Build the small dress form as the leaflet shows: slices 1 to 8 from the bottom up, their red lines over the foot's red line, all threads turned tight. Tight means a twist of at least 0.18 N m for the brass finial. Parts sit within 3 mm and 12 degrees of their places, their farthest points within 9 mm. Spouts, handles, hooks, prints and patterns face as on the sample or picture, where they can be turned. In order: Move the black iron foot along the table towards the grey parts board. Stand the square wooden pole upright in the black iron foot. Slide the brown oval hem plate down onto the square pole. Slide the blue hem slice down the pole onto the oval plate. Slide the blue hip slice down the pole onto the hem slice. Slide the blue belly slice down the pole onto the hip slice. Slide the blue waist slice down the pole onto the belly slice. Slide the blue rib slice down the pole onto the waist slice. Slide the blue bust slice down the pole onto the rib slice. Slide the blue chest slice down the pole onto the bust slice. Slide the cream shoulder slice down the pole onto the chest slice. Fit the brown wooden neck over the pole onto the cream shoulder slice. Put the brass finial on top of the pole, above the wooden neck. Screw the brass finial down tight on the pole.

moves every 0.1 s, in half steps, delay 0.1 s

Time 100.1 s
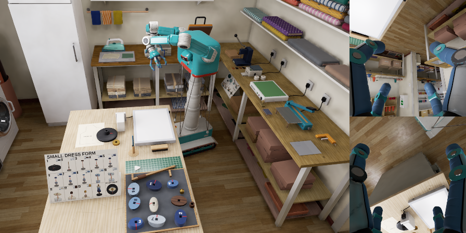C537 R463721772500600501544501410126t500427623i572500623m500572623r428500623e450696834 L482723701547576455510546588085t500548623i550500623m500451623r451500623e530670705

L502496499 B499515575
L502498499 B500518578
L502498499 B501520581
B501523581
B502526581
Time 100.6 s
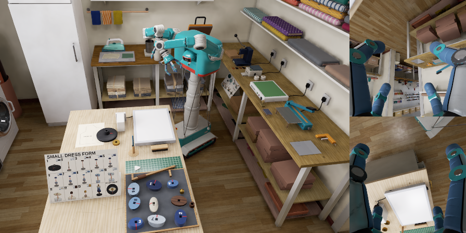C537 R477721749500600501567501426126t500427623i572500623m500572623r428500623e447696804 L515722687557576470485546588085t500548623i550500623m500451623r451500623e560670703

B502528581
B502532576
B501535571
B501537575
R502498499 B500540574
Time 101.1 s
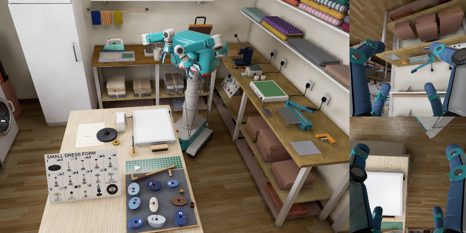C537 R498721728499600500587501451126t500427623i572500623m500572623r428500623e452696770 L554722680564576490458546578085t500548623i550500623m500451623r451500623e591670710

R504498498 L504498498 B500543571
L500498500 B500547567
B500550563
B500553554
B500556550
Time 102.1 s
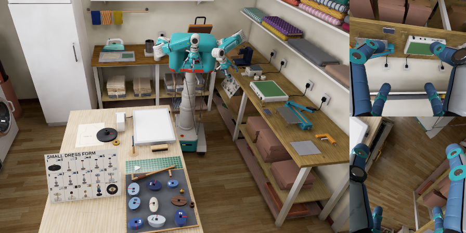C537 R545721706499600500600501504126t500427623i572500623m500572623r428500623e483696718 L618722695559576525423546544085t500548623i550500623m500451623r451500623e633670739

B497570521
B497572515
B496573512
B496575506
B495576502
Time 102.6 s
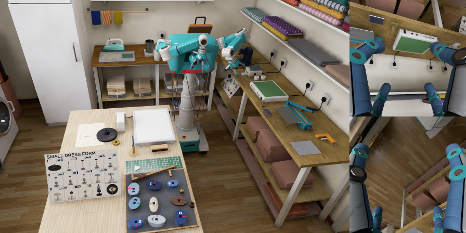C537 R556721704499600500599501515126t500427623i572500623m500572623r428500623e490696711 L630723701556576532418545535085t500548623i550500623m500451623r451500623e638670745

B494575514
hold
hold
hold
hold
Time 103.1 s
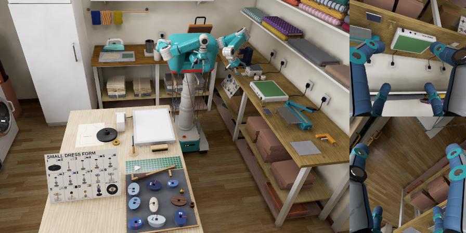C537 R562721706499600500598501521126t500427623i572500623m500572623r428500623e496696708 L635722707554576535416546530085t500548623i550500623m500451623r451500623e641670751

L491496500
R492494506
hold
L510500502500500500500
hold
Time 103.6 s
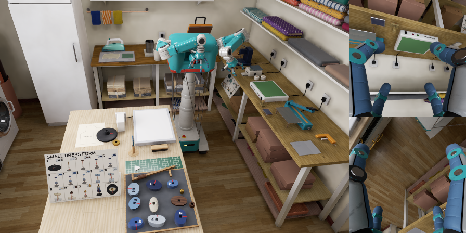C537 R558721706500600500598500518126t500427623i572500623m500572623r428500623e495696710 L631722705556576533418546533085t500548623i550500623m500451623r451500623e641670751

hold
R479502497500508500500t500505500i495500500m500495500r505500500e481494498 L494496501 B499500499
R463506498499520498500t500512500i488500500m500488500r512500500e453488496
R451516495500532500500t500512500i489500500m500489500r511500500e433476500 L518494513498496501500
R415526469500550500500t500509499i490500499m500490499r510500499e392464503 L503500501
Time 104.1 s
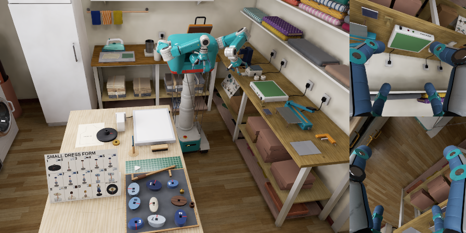C537 R559722705500600499599500512115t500436624i564500624m500564624r436500624e488693708 L637722709554576535416546530085t500548623i549500623m500451623r451500623e642670753

R375534460502564499500t500506499i490500499m500490499r510500499e370464513 L484496490502502499500
R374532471500566500500t500505500i489500500m500489500r511500500e375490518 L488494499499502498500
R387530476500566500500t500505500i488500500m500488500r512500500e390508521 L504496509
R392534467500566500500t500506500i488500500m500488500r512500500 L509498504
R384536460500566500500t500507500i488500500m500488500r512500500
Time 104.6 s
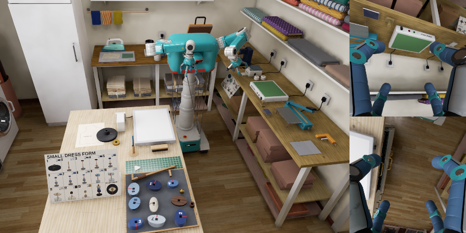C537 R531731697500600500592500461092t500445623i550500623m500550623r450500623e461690712 L635722707555576534417546531085t500548623i549500623m500451623r451500623e641670751

R381536463501566502500t500508500i488500500m500488500r512500500
R384532469501566502500t500509500i488500500m500488500r512500500
R384532469500566500500t500509500i489500500m500489500r511500500
R384536464500566500500t500512500i495500500m500495500r505500500e430508548
R384536464500566500500t500512500i496500500m500496500r504500500
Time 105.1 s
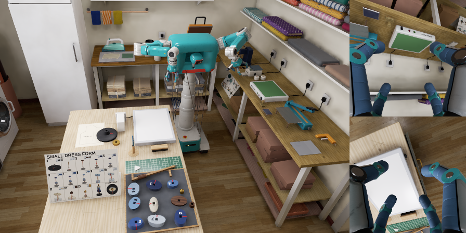C537 R496742685500600500547500412059t500459623i532500623m500532623r468500623e434695724 L635722707555576535417546531085t500548623i549500623m500451623r451500623e642670752

R385532466500566500500t500506500
R386532468500566500500t500508498i484500495m500484495r516500495
R390532468500562500500t500503500i499500500m500499500r501500500
R398530470500558500500t500507498i491500497m500491497r509500497 L499498503
R425522479501542502500t500501501i506500502m500506502r494500502
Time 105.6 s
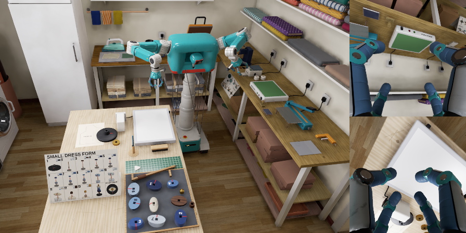C537 R466752676500600501489501401039t500471622i523500622m500523622r477500622e422698734 L635722707555576535417546531085t500548623i549500623m500451623r451500623e642670752

R454512487499526503500
R478502495498512501500
hold
L498496501
R502498504500500500500i501500500r499500500
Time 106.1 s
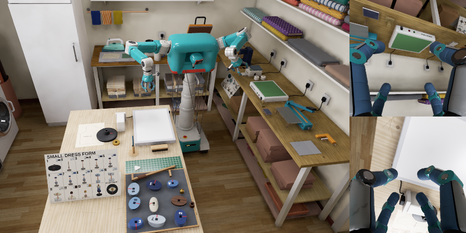C537 R457754673500600501471501404043t500472623i528500623m500528623r472500623e421699736 L635722707555576535417546531085t500548623i549500623m500451623r451500623e642670752

R501498502
hold
B507500502
B521500505
B535500507
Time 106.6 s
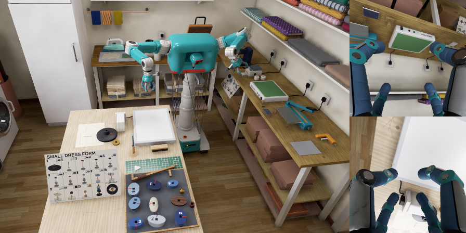C537 R458754671500600500472500404043t500472623i529500623m500528623r471500623e423699730 L636722706555576535417546530085t500548623i549500623m500451623r451500623e643670749

B546500509
B554500512
B559500514
B558501513
B555502512
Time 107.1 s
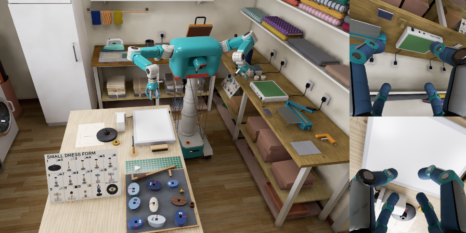C537 R469755643500600501476501403043t500472623i529500623m500528623r471500623e430699704 L645723685553576537415546527085t500548623i549500623m500451623r451500623e650670730

B548502508
B538502502
B523503498
B511503494
B508503493
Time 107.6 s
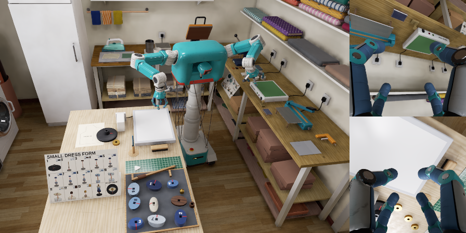C537 R482755618500600501480501402043t500472623i529500623m500528623r471500623e440699677 L656723667551576540414546523085t500548623i549500623m500451623r451500623e658670713

L500496504500500500500 B514503494
B524502493
L504504491 B533502488
B541501484
B548501481
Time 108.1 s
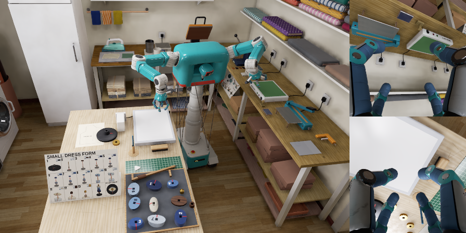C537 R485754609500600501480501402043t500472623i529500623m500528623r471500623e443699667 L659723658551576540414546523085t500548623i549500623m500451623r451500623e661670703

B556500477
B561498475
R498498501 L499498498 B566497475
L497498499 B569497480
B570496483
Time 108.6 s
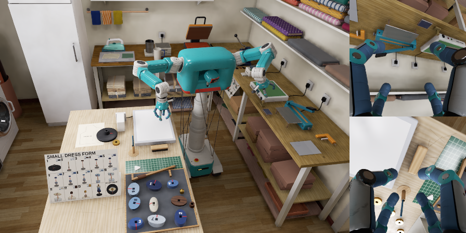C537 R488755580500600501475501403043t500472623i529500623m500528623r471500623e449699638 L664722621553576537416546527085t500548623i549500623m500451623r451500623e669670662

R501496502 B570495485
B569495490
B567494496
R503498501 B562494499
B558494503
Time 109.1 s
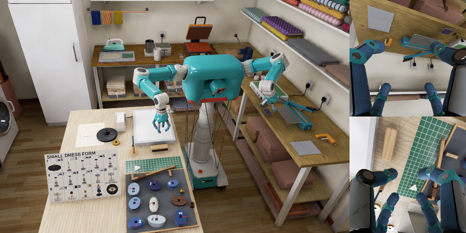C537 R487755551500600501468501405043t500472623i529500623m500528623r471500623e453699612 L666723579556576533418546533085t500548623i549500623m500451623r451500623e674670620

B551494508
B543495512
B535495516
B526495516
B516495516
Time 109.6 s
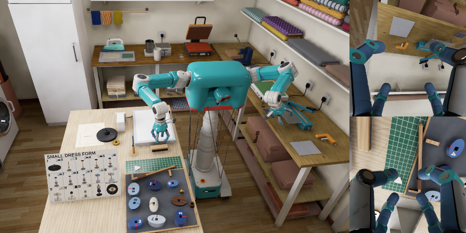C537 R487755531500600501465501406043t500472623i529500623m500528623r471500623e455699594 L666723553557576531419546536085t500548623i549500623m500451623r451500623e676670597

B507495516
hold
hold
hold
hold
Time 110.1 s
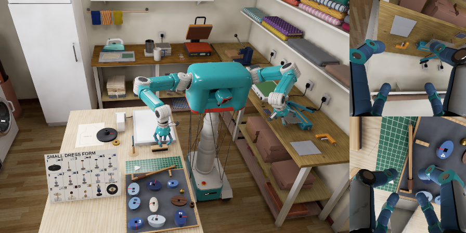C537 R491754525500600501468501405043t500472623i529500623m500528623r471500623e457699589 L669722553556576533418546534085t500548623i549500623m500451623r451500623e677670597

hold
hold
hold
R496512500 B500500500
R490530494
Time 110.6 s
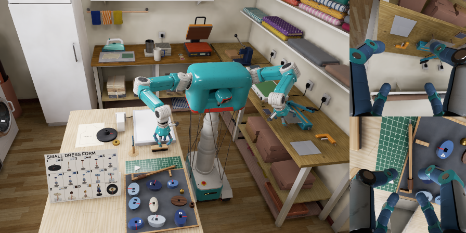C537 R491755525500600501468501405043t500472623i529500623m500528623r471500623e457699589 L669722553556576533418546534085t500548623i549500623m500451623r451500623e677670597

R480558487
R473582482
R470602479500498500500
R469608478
R469604478
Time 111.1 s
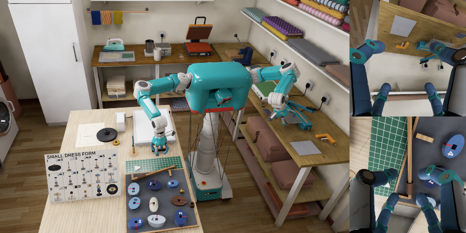C537 R485775521500600501469501405043t500472623i529500623m500528623r471500623e458709585 L669722553556576533418546534085t500548623i549500623m500451623r451500623e677670597

R470594479498500501500
R478568487e513530485
R486540494
R494516496
hold
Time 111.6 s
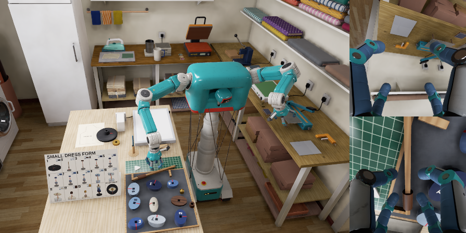C537 R479795517499600501469501405043t500472623i529500623m500528623r471500623e461717582 L669722553556576533418546534085t500548623i549500623m500451623r451500623e677670597

hold
hold
hold
hold
R499494503
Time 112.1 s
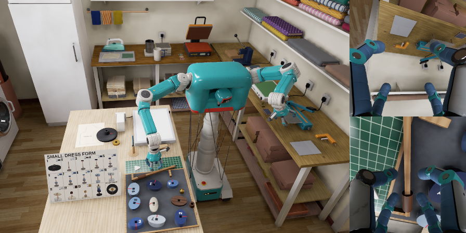C537 R479795516499600501469501405043t500472623i529500623m500528623r471500623e461717582 L669722553556576533418546534085t500548623i549500623m500451623r451500623e677670597

R499492503
hold
hold
hold
R501510502
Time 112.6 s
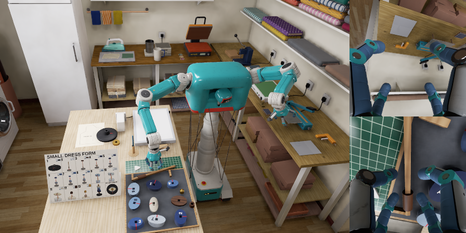C537 R479794516499600501469501405043t500472623i529500623m500528623r471500623e460716582 L669722553556576533418546534085t500548623i549500623m500451623r451500623e677670597

R499524503
R498540501498498501500
R497548499
R499548503
R499538503t500504500i496500500m500496500r504500500
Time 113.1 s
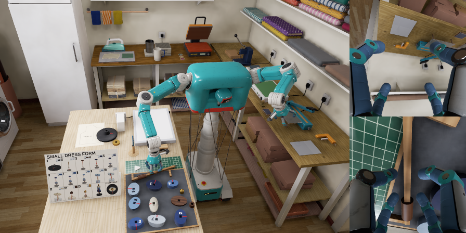C537 R478804516499600500470500405043t500472623i529500623m500528623r471500623e462722581 L669722553556576533418546534085t500548623i549500623m500451623r451500623e677670597

R501524502t500505500i495500500m500495500r505500500
R500512500t500505500i495500500m500495500r505500500
Rt500505500i495500500m500495500r505500500
Rt500505500i495500500m500495500r505500500
Rt500505500i495500500m500495500r505500500
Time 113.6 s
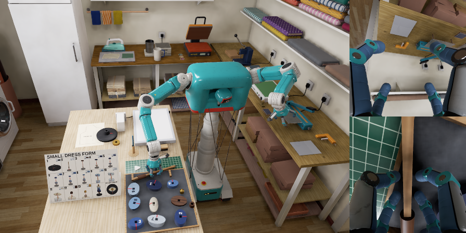C537 R478809516499600500470500405031t500478623i523500623m500522623r477500623e463725580 L669722553556576533418546534085t500548623i549500623m500451623r451500623e677670597

Rt500505500i495500500m500495500r505500500
Rt500505500i495500500m500495500r505500500
Rt500505500i495500500m500495500r505500500
Rt500501500i495500500m500494500r505500500
Ri499500500m500499500r506500500
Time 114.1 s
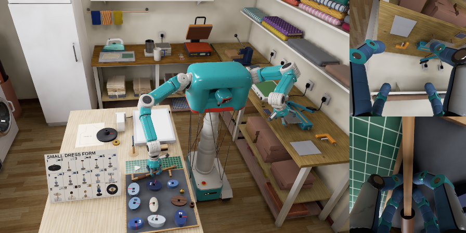C537 R478809516499600500470500405019t500484624i517500624m500517624r483500624e463725580 L669722553556576533418546534085t500548623i549500623m500451623r451500623e677670597

Rt500514492i481500489m500481489r519500489
Rt500527482i466500473m500465472r534500473
Rt500533473i458500458m500458457r541500457
Rt500530475i459500460m500459459r539500460
R501492502r538500462
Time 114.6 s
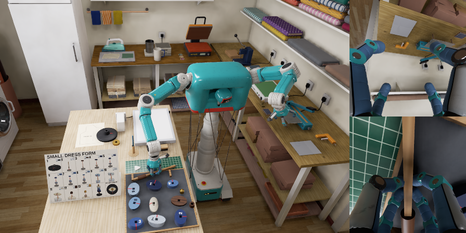C537 R478809516499600500470500405012t500488621i514500622m500514622r488500622e463725580 L669722553556576533418546534085t500548623i549500623m500451623r451500623e677670597

R501482502t500529477i460500461m500460461
R500462500
R498442501
R496428504500498500500
R493424513502490499500
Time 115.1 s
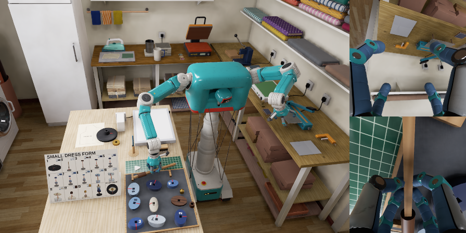C537 R478801516499600500470500405012t500488621i514500622m500514622r488500622e460719582 L669722553556576533418546534085t500548623i549500623m500451623r451500623e677670597

R487424522503480496500e478454522
R476430537505466493500
R464436549507452492500
R454442561509440491500
R450444570511432490500
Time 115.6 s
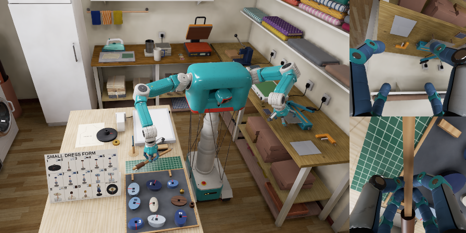C537 R472783525503600505500505400012t500488621i514500622m500514622r488500622e453708592 L669722553556576533418546534085t500548623i549500623m500451623r451500623e677670597

R449446572512430492500
R451446571513428494500
R450448570515428495500
R450448570516428496500
R449446572515428499500
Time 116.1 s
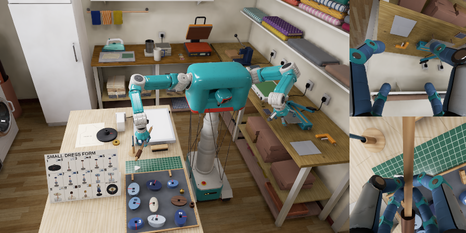C537 R458769544502598520561515422012t500488621i514500622m500514622r488500622e447700605 L669722553556576533418546534085t500548623i549500623m500451623r451500623e677671597

R452446573514430502500
R452446573515428504500
R451448571513428504500
R451448571514428506500
R451450571513430509500
